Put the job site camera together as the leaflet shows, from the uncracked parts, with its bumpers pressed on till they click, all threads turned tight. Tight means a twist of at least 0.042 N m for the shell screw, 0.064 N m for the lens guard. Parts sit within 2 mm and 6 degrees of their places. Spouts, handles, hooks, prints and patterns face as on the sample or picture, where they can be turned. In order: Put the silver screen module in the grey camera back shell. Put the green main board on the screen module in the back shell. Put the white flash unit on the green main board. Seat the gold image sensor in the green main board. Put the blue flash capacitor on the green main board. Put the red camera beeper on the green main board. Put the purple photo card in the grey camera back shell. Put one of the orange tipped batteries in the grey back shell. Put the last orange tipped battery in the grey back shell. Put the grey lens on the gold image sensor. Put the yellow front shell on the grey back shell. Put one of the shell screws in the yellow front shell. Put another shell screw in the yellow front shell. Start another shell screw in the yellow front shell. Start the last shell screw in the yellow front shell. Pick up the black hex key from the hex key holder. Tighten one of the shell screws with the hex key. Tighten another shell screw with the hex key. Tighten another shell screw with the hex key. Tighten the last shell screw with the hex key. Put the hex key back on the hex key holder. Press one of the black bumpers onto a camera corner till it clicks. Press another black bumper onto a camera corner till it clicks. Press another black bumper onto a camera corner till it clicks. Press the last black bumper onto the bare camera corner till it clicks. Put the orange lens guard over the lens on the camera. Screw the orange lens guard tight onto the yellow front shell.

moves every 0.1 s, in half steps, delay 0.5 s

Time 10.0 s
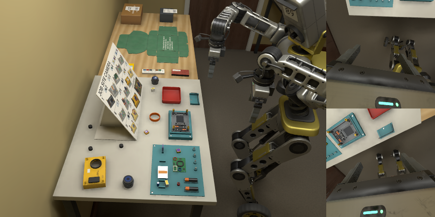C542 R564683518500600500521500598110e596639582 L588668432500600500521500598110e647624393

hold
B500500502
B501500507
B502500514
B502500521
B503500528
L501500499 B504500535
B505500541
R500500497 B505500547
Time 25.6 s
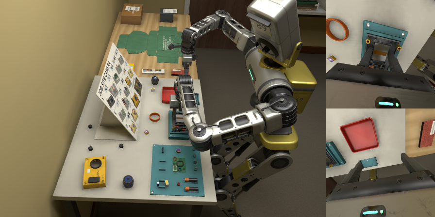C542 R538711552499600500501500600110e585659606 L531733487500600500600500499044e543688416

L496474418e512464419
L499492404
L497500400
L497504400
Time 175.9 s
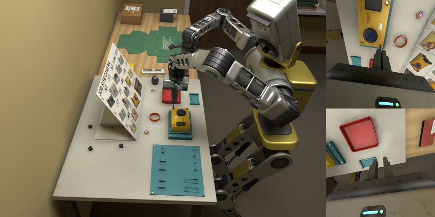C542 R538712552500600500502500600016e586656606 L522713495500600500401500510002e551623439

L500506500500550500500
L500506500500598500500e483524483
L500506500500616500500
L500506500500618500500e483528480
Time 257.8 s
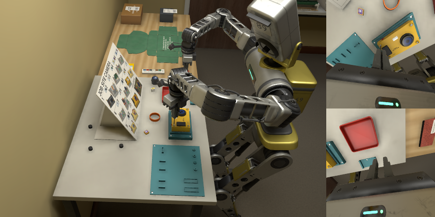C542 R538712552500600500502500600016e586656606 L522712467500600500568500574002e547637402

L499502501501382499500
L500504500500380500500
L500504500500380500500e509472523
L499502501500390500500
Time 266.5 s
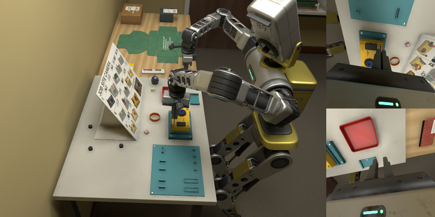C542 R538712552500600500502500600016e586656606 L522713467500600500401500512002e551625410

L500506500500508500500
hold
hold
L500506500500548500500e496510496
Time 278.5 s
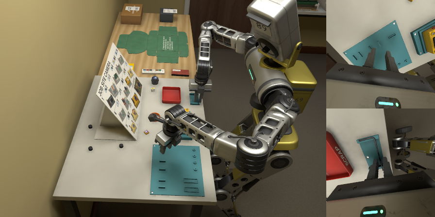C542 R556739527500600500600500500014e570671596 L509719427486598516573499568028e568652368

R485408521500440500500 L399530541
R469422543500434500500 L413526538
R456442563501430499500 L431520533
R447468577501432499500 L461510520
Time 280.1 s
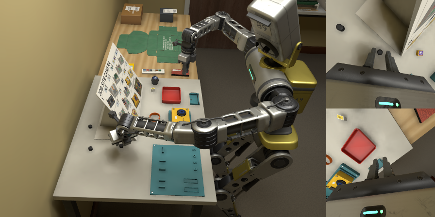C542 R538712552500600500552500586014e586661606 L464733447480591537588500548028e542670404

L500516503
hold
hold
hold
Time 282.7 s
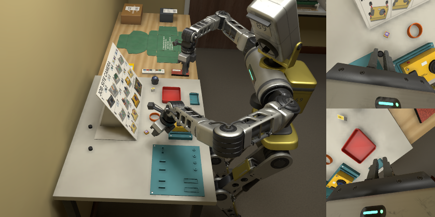C542 R538711552500600500552500586014e586660606 L504725456466591525560500580017e554653381

L567512526501468499500e468500564
L545518516500478497500
L521512507
hold
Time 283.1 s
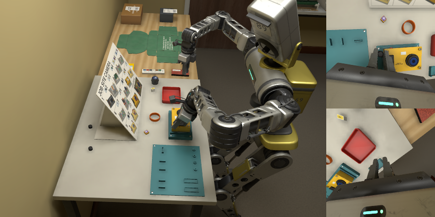C542 R538712552500600500552500586014e586660606 L522720461459591512528500596017e552648386

hold
L500504503501498499500
L500508503
L500510503
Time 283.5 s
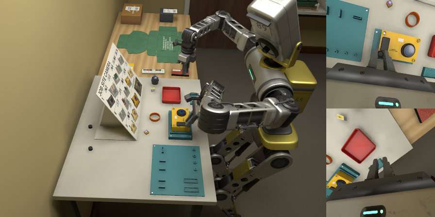C542 R538712552500600500552500586014e585660606 L537721466458591501503500600017e545647399

L500510500
L500506500
hold
L500504500500500500500
hold
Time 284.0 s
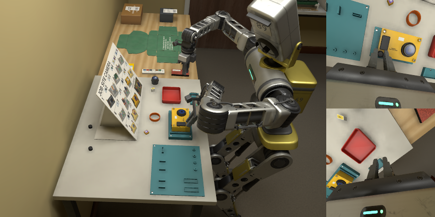C542 R538712552500600500552500586014e586660606 L537722467459591500501500600017e544648400

hold
L500504500500500500510
L500504500500500500508
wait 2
L500498500500500497500
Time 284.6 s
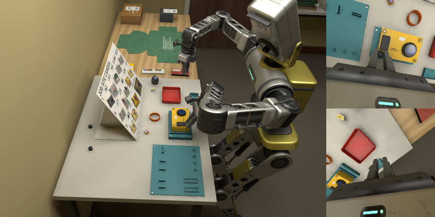C542 R538712552500600500552500586014e586660606 L537723467458591501501500600017e544649400

L503490500500500480500
L504482499498500462500
L504484499499500446500
L504494501502500441500
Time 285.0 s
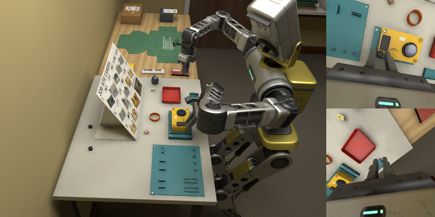C542 R538712552500600500552500586014e586660606 L537724467458591500501500600025e544650401

L503498503502500460500
L501500501500500486500
L503500500
hold
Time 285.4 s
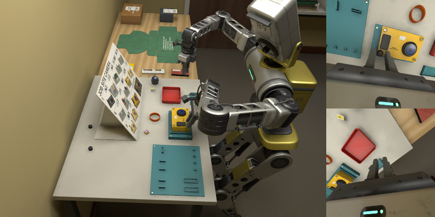C542 R538712552500600500552500586014e586660606 L538722467472596500501501600025e545648398

L500500500500500500475
L500502500
L500504500
L500508500
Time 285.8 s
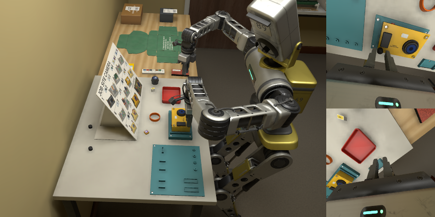C542 R538712552500600500552500586014e586660606 L538721467500600500501500600025e545651397

L500510500
hold
L500506500
hold
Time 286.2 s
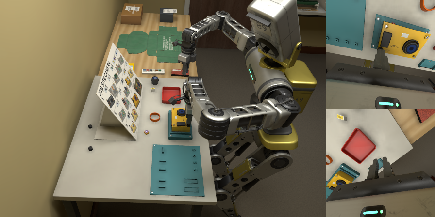C542 R538712552500600500552500586014e586660606 L538721467500600500501500600000e545651397

hold
L500514500
L500524500
L501534499
L501540499
L501542499
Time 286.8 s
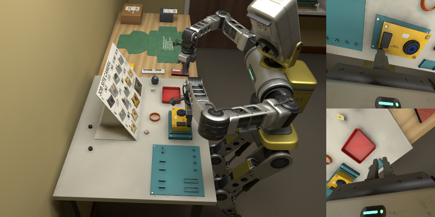C542 R538712552500600500552500586014e586660606 L538722467500600500501500600000e545651397

L501538499
L501524499e499504501
L501508499
L501504499
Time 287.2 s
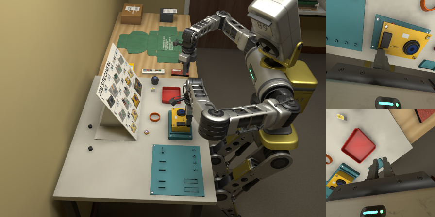C542 R539711552500600500552500586014e586660606 L538722467499600500501500600000e545652397

hold
hold
hold
L500496500
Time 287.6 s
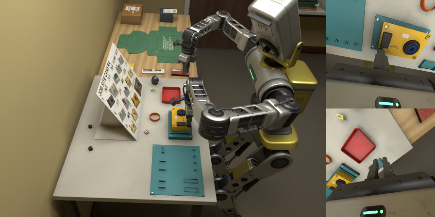C542 R539712552500600500552500586014e586660606 L538722467499600500501500600000e545651397

L500488500
R500500500 L500480500
L500472494
L498456476
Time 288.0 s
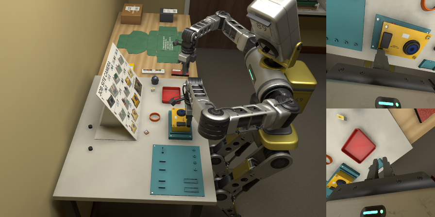C542 R538711552500600500552500586014e586660606 L538722467500600500501500600000e545651397

L495444451
L495454422
L494472400500502500500e562494413
L494486388
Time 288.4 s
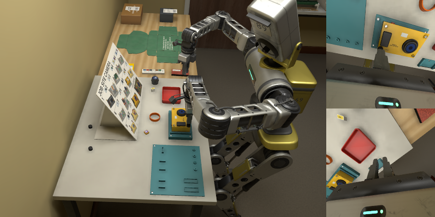C542 R538711552500600500552500586014e586660606 L539719467500600500501500600000e546650397

L494494388
L493500387
L491502391
L493516407
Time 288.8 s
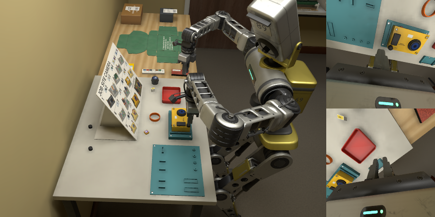C542 R538711552500600500552500586014e586660606 L537709454500600500501500600000e552646386

L495528428
L497522460
L498508487
hold
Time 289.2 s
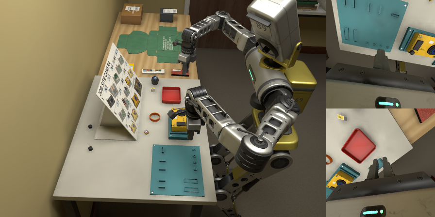C542 R538711552500600500552500586014e586660606 L536708429500600501502499600000e569650368

hold
hold
B503500492
B507500478
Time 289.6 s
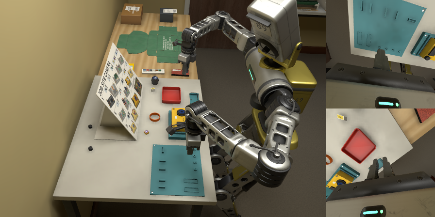C542 R538711552500600500552500586014e586660606 L535712416500600501502499600000e580655360

L499500501500502500500 B512500463
R500502503 B517499450
L499500501 B520499440
B522499433
L500500503 B524498430
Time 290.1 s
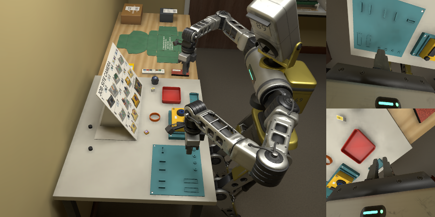C542 R538711552500600500552500585014e586660606 L534712417500600500503500600000e579655360

B524498430
B522499433
B519499440
B516499451
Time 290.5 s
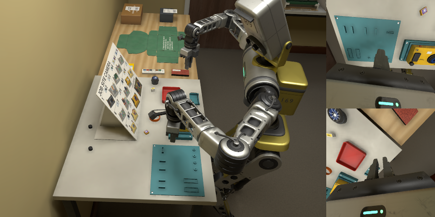C542 R544712567500600500566500575014e598660611 L516712435500600500520500598000e555655369

B512499464
L500500497 B507500478
hold
R499498499
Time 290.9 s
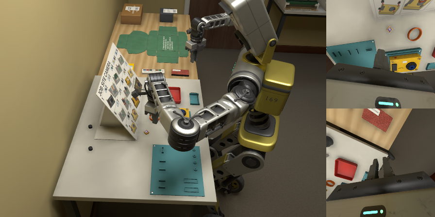C542 R553712584500600500580500560014e616660616 L499712460500600500540500592000e523655388

hold
L500500500
hold
hold
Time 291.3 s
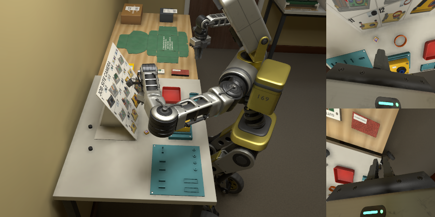C542 R559712591500600500586500552014e626660617 L493712473500600500549500587000e507655402

L483506475500500500528
L463514450
L448516430
L437516422
L432516417500502500500
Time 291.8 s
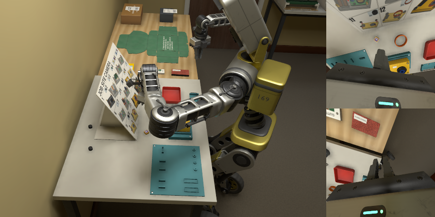C542 R559711591500600500585500552014e626660617 L493712472500600500549500587000e507655401

L431516416
L430518418
L428522422499502501500
L425528427
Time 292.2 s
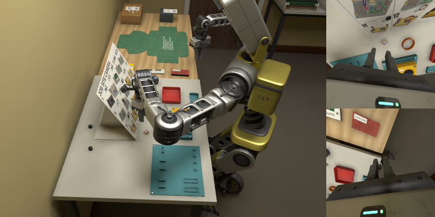C542 R559711591500600500585500552014e626660617 L486714463500600500549500587028e512658395

L424532437
L415538467499502501500e462494539
L407540498e443492562
L404538527e432500582
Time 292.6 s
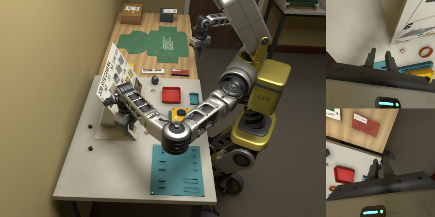C542 R559711591500600500585500552014e626660617 L473717447501600501549499587028e517661389

L410538544e433510594
L423532548e442516594
L438526543e457518587
L465514527
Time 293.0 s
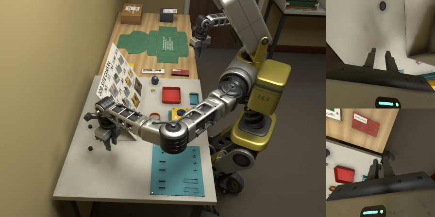C542 R559711591500600500585500552014e626660617 L454725432501600500550499586028e514661393

L487504510
hold
hold
L501508499
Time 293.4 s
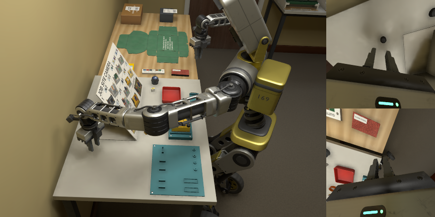C542 R559711591500600500585500552014e626660617 L437732438501600500551500586028e500663412

L503518497
L503524497
L500522500
L499514501
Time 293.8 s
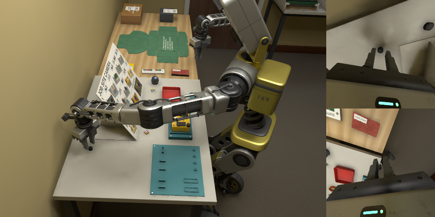C542 R559711591500600500585500552014e626660617 L430734442500600500551500586028e497664419

hold
hold
hold
L501500501500502500472
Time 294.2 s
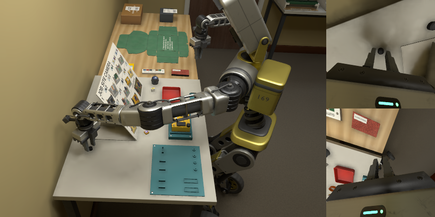C542 R559711591500600500585500552014e626660617 L431738441500600500551500586028e497665419

hold
hold
hold
L499492499
L499482499
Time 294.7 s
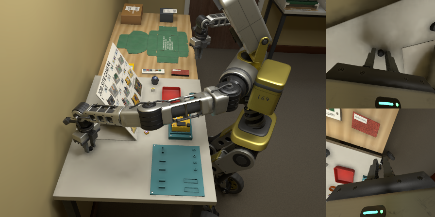C542 R559711591500600500585500552014e626660617 L431739442500600500551500586028e497666419

L517474488
L546470470
L570468457
L584468456
L594470469501500499500
